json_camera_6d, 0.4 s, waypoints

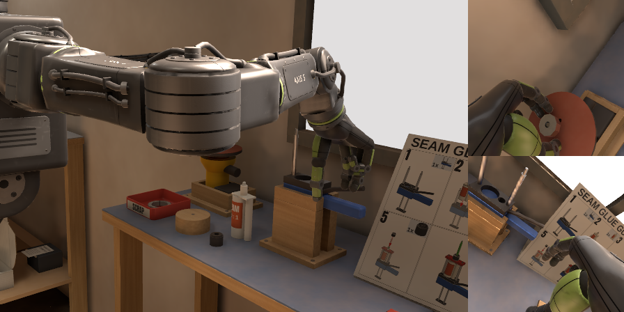R 167 53 901, -3 97 24, 73 -14 66, 70, tips 15 4 125, 24 89 125, 6 90 126, -10 40 66, -22 39 60. L -40 -40 1414, -4 97 24, -94 5 -34, 40, tips 15 -19 124, 24 -74 126, 6 -75 125, -10 -41 63, -22 -40 58. Base. Camera 465, 4 -97 -24
{"right": {"position": [0.167, 0.053, 0.901], "rotation": [-0.678, -0.200, 0.707, 0.734, -0.142, 0.664], "gripper": 0.070, "thumb": [0.015, 0.004, 0.125], "index": [0.024, 0.089, 0.125], "middle": [0.006, 0.090, 0.126], "ring": [-0.010, 0.040, 0.066], "little": [-0.022, 0.039, 0.060]}, "left": {"position": [-0.040, -0.040, 1.414], "rotation": [0.340, 0.239, -0.909, -0.940, 0.050, -0.338], "gripper": 0.040, "thumb": [0.015, -0.019, 0.124], "index": [0.024, -0.074, 0.126], "middle": [0.006, -0.075, 0.125], "ring": [-0.010, -0.041, 0.063], "little": [-0.022, -0.040, 0.058]}, "base": [0.000, 0.000, 0.000]}

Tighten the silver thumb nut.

{"right": {"position": [0.167, 0.053, 0.901], "rotation": [-0.678, -0.200, 0.707, 0.734, -0.143, 0.664], "gripper": 0.071, "thumb": [0.015, 0.004, 0.125], "index": [0.024, 0.090, 0.125], "middle": [0.006, 0.090, 0.126], "ring": [-0.010, 0.041, 0.065], "little": [-0.021, 0.039, 0.060]}, "left": {"position": [-0.039, -0.040, 1.413], "rotation": [0.934, 0.120, -0.338, -0.357, 0.213, -0.910], "gripper": 0.040, "thumb": [0.015, -0.019, 0.124], "index": [0.024, -0.074, 0.126], "middle": [0.006, -0.074, 0.125], "ring": [-0.010, -0.040, 0.065], "little": [-0.022, -0.039, 0.060]}, "base": [0.000, 0.000, 0.000]}
